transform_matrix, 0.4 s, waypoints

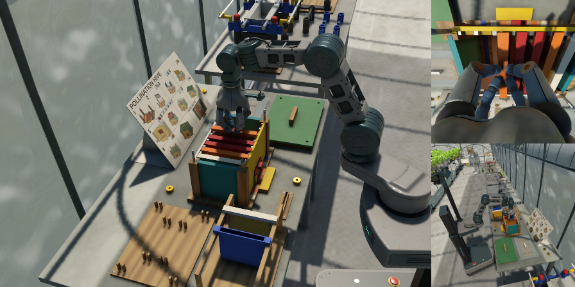R 571 -257 178, 0 0 -100, 87 50 0, 19, tips 0 -18 158, 19 0 159, 0 19 158, -18 0 158. Base. Camera 485 931 1061, 10 -77 -62, -99 -7 -7
matrix: -0.499 0.867 -0.001 0.571 0.867 0.499 0.003 -0.257 0.003 0.000 -1.000 0.178; gripper: 0.019; thumb: 0.000 -0.018 0.158; index: 0.019 0.000 0.159; middle: 0.000 0.019 0.158; ring: -0.018 0.000 0.158
base: 0.000 0.000 0.000

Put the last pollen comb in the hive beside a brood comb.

matrix: -0.499 0.867 -0.001 0.571 0.867 0.499 0.003 -0.256 0.002 0.001 -1.000 0.162; gripper: 0.005; thumb: 0.000 -0.023 0.157; index: 0.023 0.000 0.157; middle: 0.000 0.023 0.156; ring: -0.023 0.000 0.157
